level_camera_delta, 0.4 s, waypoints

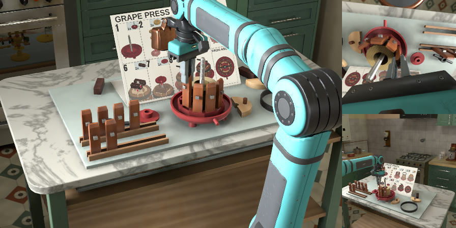R 52 759 1456, 0 100 0, -75 0 -66, 10. Camera 914, 0 52 86, 100 -1 0

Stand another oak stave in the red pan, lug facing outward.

R500505501500500500490
